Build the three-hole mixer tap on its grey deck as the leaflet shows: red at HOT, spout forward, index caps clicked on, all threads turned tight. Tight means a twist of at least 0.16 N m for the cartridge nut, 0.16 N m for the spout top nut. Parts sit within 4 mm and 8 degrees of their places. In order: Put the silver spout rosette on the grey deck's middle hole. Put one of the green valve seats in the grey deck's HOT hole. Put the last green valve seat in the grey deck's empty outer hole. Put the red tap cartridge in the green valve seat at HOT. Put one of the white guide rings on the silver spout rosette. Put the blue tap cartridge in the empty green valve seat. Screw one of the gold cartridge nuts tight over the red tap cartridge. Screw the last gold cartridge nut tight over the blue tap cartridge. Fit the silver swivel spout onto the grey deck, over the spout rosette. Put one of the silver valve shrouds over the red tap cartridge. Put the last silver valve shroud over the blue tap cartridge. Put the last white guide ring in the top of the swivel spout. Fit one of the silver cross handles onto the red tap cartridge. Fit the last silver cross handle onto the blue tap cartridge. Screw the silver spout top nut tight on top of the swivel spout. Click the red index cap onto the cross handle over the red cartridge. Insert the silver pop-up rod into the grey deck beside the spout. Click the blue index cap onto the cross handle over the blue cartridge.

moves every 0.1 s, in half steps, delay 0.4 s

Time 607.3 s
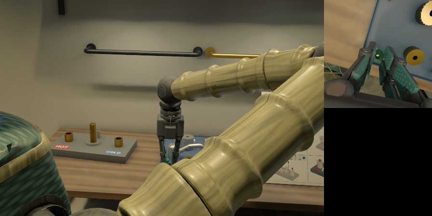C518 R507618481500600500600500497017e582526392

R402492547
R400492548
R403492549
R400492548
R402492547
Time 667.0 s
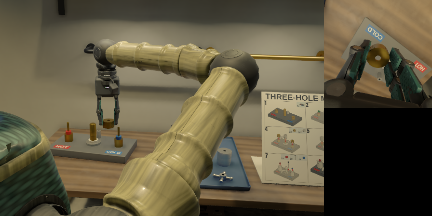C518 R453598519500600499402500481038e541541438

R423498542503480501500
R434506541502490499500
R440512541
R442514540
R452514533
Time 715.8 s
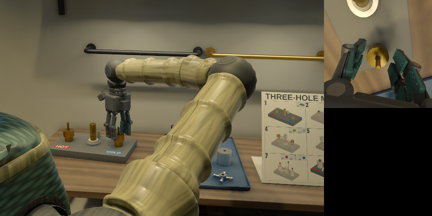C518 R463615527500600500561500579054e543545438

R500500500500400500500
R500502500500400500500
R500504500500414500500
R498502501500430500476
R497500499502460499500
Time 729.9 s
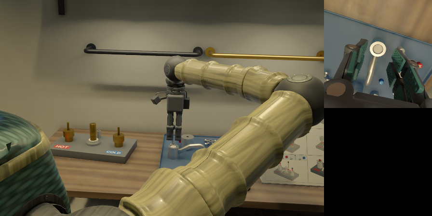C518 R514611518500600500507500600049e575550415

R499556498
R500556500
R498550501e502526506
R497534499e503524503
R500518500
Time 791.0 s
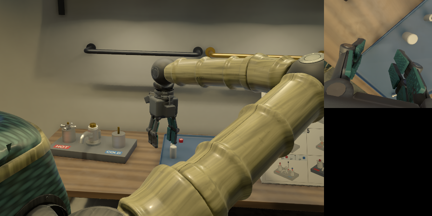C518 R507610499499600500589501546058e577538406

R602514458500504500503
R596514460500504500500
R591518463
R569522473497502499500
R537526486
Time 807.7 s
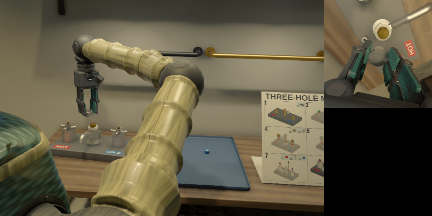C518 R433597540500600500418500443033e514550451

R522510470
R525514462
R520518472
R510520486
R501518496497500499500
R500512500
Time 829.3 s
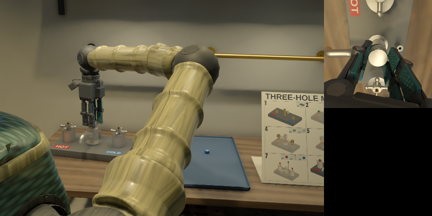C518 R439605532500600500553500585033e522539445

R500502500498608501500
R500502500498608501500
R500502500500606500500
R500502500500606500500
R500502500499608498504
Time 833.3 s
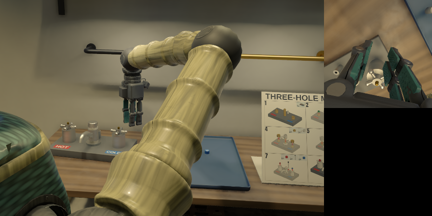C518 R478608540500600500559500419033e533529436

R588532524501448497500
R580522526502464499500
R572510527500478500500
R564504527500490500500
R546500523
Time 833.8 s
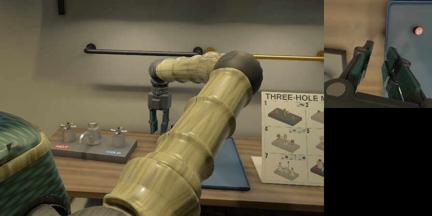C518 R503619546500600500595500470028e546542436

R530500513
R513500506
hold
hold
hold
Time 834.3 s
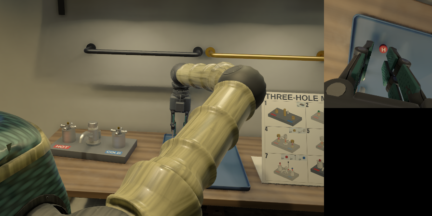C518 R522622553499600500599501488028e548550437

hold
R500508500
R501520502
R501530502
R498532501
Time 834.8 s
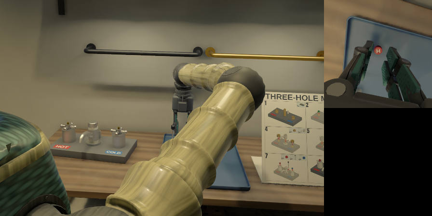C518 R524622554500600500599500488028e548550437

R499522498
R501512497
hold
hold
hold
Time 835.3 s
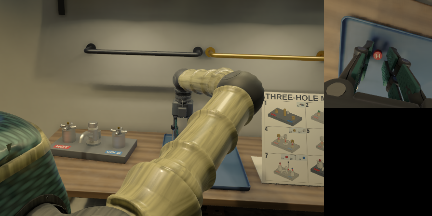C518 R524629554500600500599500488028e548553438

R498498501500500500472
hold
R500500500
hold
R500494500
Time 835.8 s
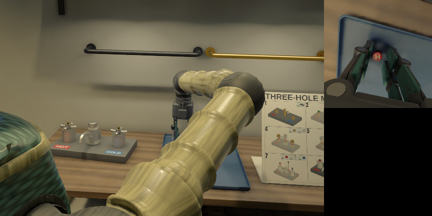C518 R524630554500600500599500488028e549554438

R500480500
R498462501508500499500
R498448501518500498500
R501450502527500498500
R499472503533498498500
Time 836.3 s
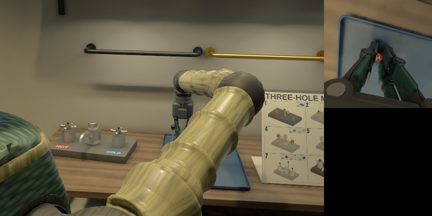C518 R524629554500600500599500488014e548554438

R497482503535498499500
R496468499531500498500e535462459
R475456494519502500500e510456473
R439456487504506501500e482462497
R411468481494510500500
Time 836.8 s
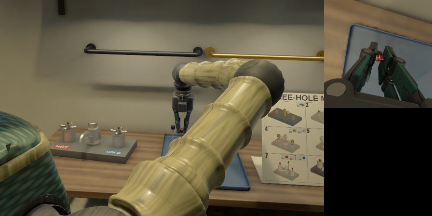C518 R524619554502598522599500489014e556545430

R400474478490510501500
R395478476490510501500
R393480476490512501500
R391482477490512501500
R393480476490510501500
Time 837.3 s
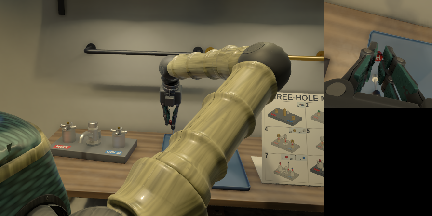C518 R509609551504595530599501484014e556535425

R393480476491510503500
R391480477491510503500
R391482475491512503500
R391480475491512503500
R393480475491510503500
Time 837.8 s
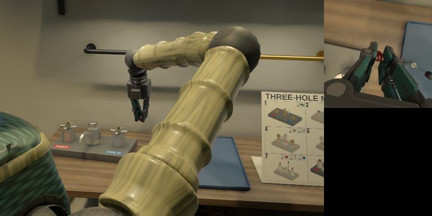C518 R480603545505598521596501474014e541527431

R393480475491510503500
R393482476491512503500
R393480476491512503500
R393482476491510505500
R393482476491510505500
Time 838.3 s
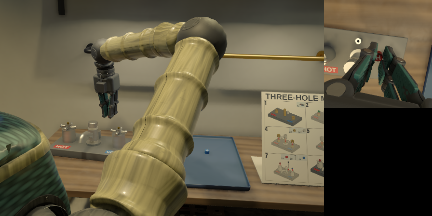C518 R451598538504599512593500464014e523523438

R399490476491510505500
R409506480493510504500
R434522486495508504500
R468530492
R491524497
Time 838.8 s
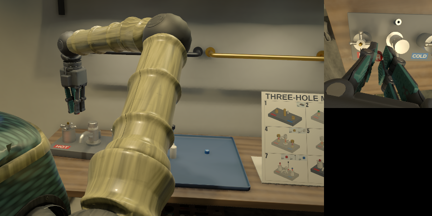C518 R422593532502600503589500454014e503522442

hold
R497500499
hold
R500500500
R503500501
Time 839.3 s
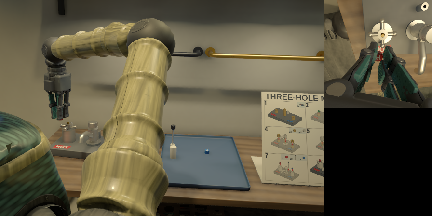C518 R410599529500600500587500450014e494525445

hold
R504500499
hold
hold
hold
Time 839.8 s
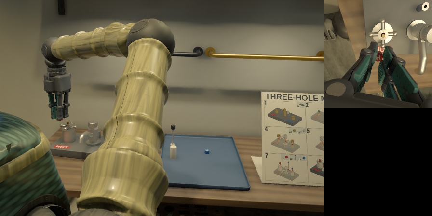C518 R410599529500600500587500450014e494525445

R506504513
R513508525
R518516536
R519522538
R512522523
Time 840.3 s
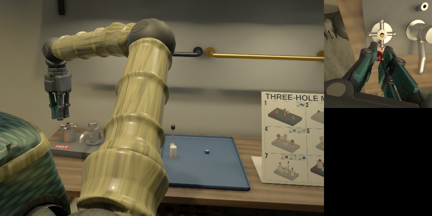C518 R410599530500600500587500450014e495525445

R504516507
R500512500
R500510500
R500508500
hold
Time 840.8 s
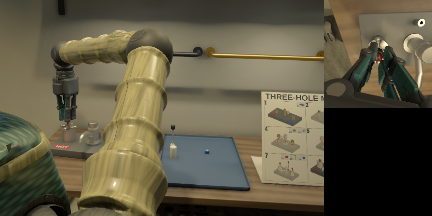C518 R414604537500600500587500450014e493530448

hold
hold
R500500500
hold
R497500499
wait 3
R500504500
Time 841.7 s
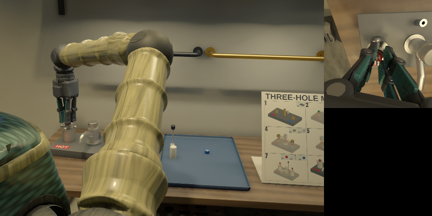C518 R414605537500600500587500450014e494531448

R497510499
R497516499
R497522499
R498526501
R500530500
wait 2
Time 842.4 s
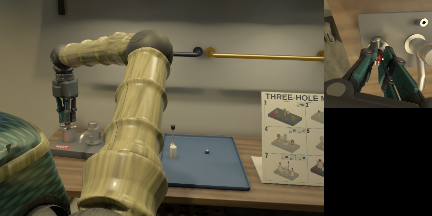C518 R414606537500600500587500450014e493531448

hold
R500516500
R500506500
R500500500
R500496500
hold
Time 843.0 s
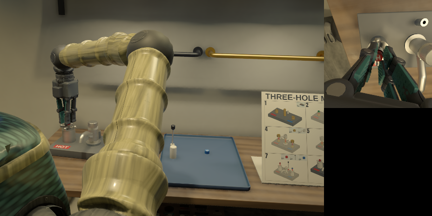C518 R414606537500600501586501450013e494532448

hold
R500496500500500500511
hold
hold
hold
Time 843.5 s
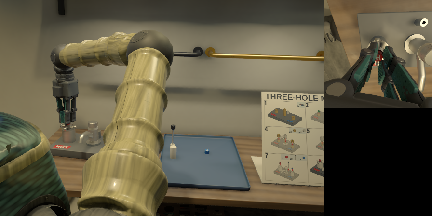C518 R414606537500600500587500450013e494531448

R500500500
R504490501
R515478499
R546474498
R579480497500498500500
R602488498
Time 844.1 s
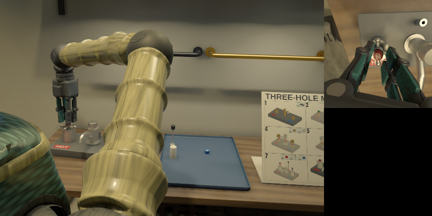C518 R414605537500600500587500450025e494531448

R609496498500498500500
R611500497
R611500497500498500500
R615498498
R615498498499498498500
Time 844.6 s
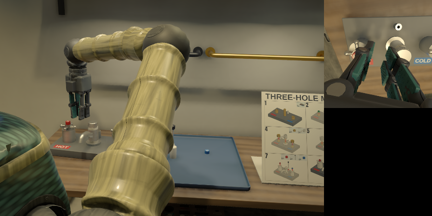C518 R430600537500600500587500451025e506528445

R613500496
R613500496498498501500
R613498496498498501500
R613498498499498498500
R611498497
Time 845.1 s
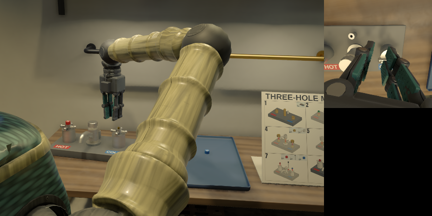C518 R461600536500600501588500452025e528527438

R611500497500498500500
R606500496500498500500
R594500498
R567498499
R540498499499498498500
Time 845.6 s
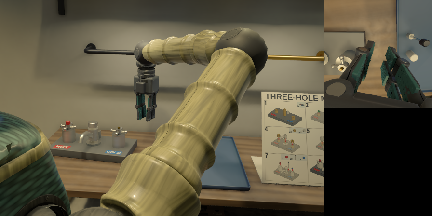C518 R491600535500600500589500454025e546528429

R517498501
R504500501
hold
hold
R500510500
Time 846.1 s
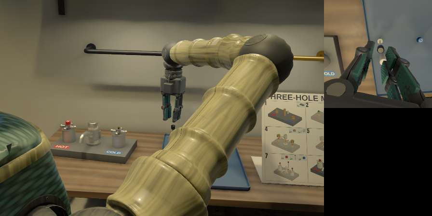C518 R513600534500600500589500455025e556530423

R500522500
R501534502
R497538503
R496530501
R497516499
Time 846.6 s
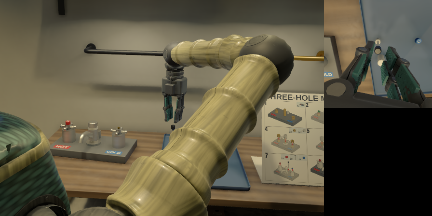C518 R514602534500600500590500455025e556531423

hold
hold
R502500499
hold
hold
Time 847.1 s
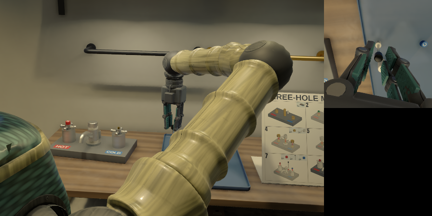C518 R514609535500600500589500455025e557534424

R498498501
R496498501
hold
R498498501
hold
